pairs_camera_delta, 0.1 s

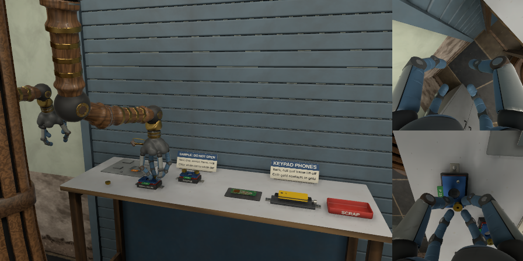R -183 204 1386, 2 97 22, 89 -12 44, 32, tips 0 -26 179, 26 0 179, 0 26 178, -26 -1 179. L -741 34 1611, -5 77 64, 95 24 -21, 80, tips 0 50 179, 50 0 179, 0 -49 179, -50 0 178. Base. Camera 571, 0 -97 -23

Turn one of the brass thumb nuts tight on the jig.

R: position x=+0 y=+0 z=+0 rotation rx=-0.1 ry=-25.0 rz=-5.2 grip=+1 thumb thumb_x=+0 thumb_y=+0 thumb_z=+0 index index_x=+0 index_y=+0 index_z=+0 middle middle_x=+0 middle_y=+0 middle_z=+0 ring ring_x=+0 ring_y=+0 ring_z=+0 | L: position x=+0 y=+0 z=+0 grip=+1 thumb thumb_x=+0 thumb_y=+0 thumb_z=+0 index index_x=+0 index_y=+0 index_z=+0 middle middle_x=+0 middle_y=+0 middle_z=+0 ring ring_x=+1 ring_y=+0 ring_z=+0 | base forward=+0 left=+0 turn_left=+0.0
